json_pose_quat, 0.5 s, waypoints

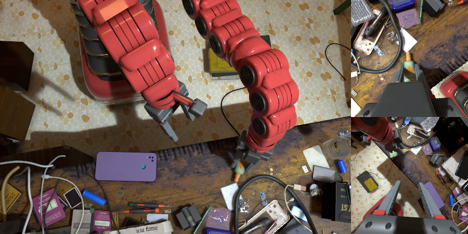R 635 163 196, 27 21 -94, 66 -75 2, 50. L 735 313 18, 30 -18 -94, -53 -85 -1, 28. Camera 782 123 888, -24 4 -97, 18 98 0
{"right": {"position": [0.635, 0.163, 0.196], "rotation": [0.052, -0.920, -0.352, -0.166], "gripper": 0.050}, "left": {"position": [0.735, 0.313, 0.018], "rotation": [0.046, 0.946, -0.269, 0.172], "gripper": 0.028}}

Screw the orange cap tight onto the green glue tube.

{"right": {"position": [0.636, 0.163, 0.195], "rotation": [0.052, -0.919, -0.353, -0.168]}, "left": {"position": [0.735, 0.313, 0.014], "rotation": [0.045, 0.945, -0.270, 0.179], "gripper": 0.026}}
